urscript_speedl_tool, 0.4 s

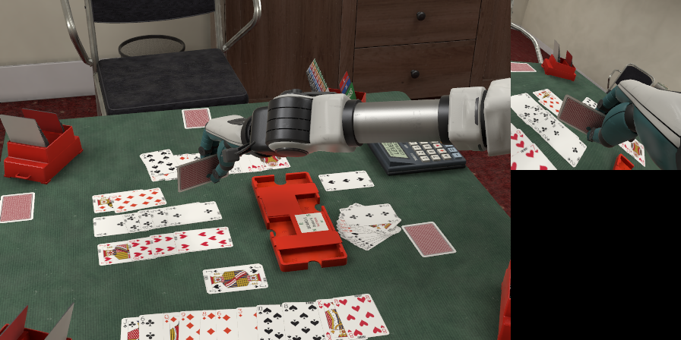R -68 643 1102, -25 94 25, -47 -34 81, 0, tips 15 41 125, 24 53 125, 7 52 126, -10 43 56. Camera 735, 0 50 87, 100 0 0

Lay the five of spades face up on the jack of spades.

speedl(in_tool([0.035, -0.201, -0.049, -0.16, -0.07, 0.59]), a=5)
rq_move(255)
set_thumb([0.000, 0.000, 0.000])
set_index([0.000, 0.000, 0.000])
set_middle([0.000, 0.000, 0.000])
set_ring([0.000, 0.000, 0.000])
